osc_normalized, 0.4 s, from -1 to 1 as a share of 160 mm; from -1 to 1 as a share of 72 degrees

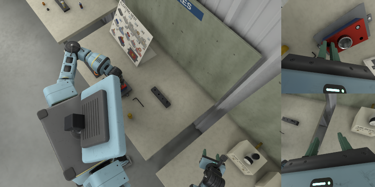R 530 -415 276, 52 38 -76, 59 -81 0, 58. L 334 270 76, 0 -1 -100, 65 76 -1, 12. Base. Camera 210 -311 1390, 16 33 -93, 85 -53 -4

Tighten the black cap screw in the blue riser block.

[0.000, 0.000, 0.000, 0.000, 0.000, 0.000, -0.05, -0.001, -0.001, 0.006, -0.004, -0.001, -0.163, 1.00, 0.000, 0.000, 0.000]
